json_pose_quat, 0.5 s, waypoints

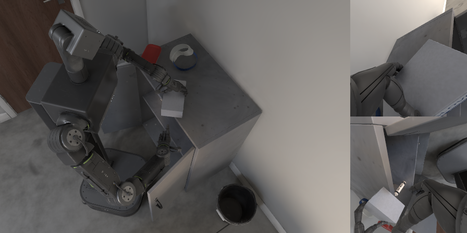R 353 133 942, -17 98 14, -2 14 -99, 81, tips 13 -10 103, 18 89 104, 3 90 105, -11 90 102, -24 88 86. L 338 355 955, -6 13 -99, -99 -15 4, 81, tips 13 29 91, 17 -105 94, 4 -105 95, -12 -104 94, -24 -97 79. Camera 484 -525 2223, -7 50 -86, 97 22 5
{"right": {"position": [0.353, 0.133, 0.942], "rotation": [0.752, -0.654, -0.056, 0.064], "gripper": 0.081, "thumb": [0.013, -0.010, 0.103], "index": [0.018, 0.089, 0.104], "middle": [0.003, 0.090, 0.105], "ring": [-0.011, 0.090, 0.102], "little": [-0.024, 0.088, 0.086]}, "left": {"position": [0.338, 0.355, 0.955], "rotation": [0.028, -0.756, 0.651, 0.065], "gripper": 0.081, "thumb": [0.013, 0.029, 0.091], "index": [0.017, -0.105, 0.094], "middle": [0.004, -0.105, 0.095], "ring": [-0.012, -0.104, 0.094], "little": [-0.024, -0.097, 0.079]}}

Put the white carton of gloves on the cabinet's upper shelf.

{"left": {"position": [0.322, 0.337, 0.953], "rotation": [0.027, -0.764, 0.642, 0.066], "thumb": [0.013, 0.025, 0.093], "index": [0.018, -0.103, 0.095], "middle": [0.004, -0.106, 0.094], "ring": [-0.011, -0.100, 0.096], "little": [-0.024, -0.098, 0.078]}}
